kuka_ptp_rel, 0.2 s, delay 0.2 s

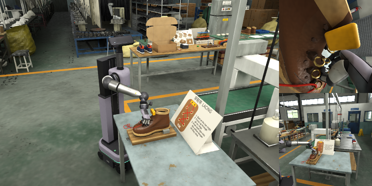R joints 119 40 49 73 -98 -67 47, 616 -307 115, -19 -25 -95, 93 -35 -10, 4, tips 14 27 90, 15 51 91, 6 36 62, -8 34 55. Torso joints 677. Base. Camera 1423 -1220 968, -61 66 -44, 74 68 -1

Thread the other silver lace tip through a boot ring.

GRIP(0.0)
SET_thumb({thumb_x 0.0, thumb_y 2.0, thumb_z 0.0})
SET_index({index_x 0.0, index_y -1.9, index_z 0.0})
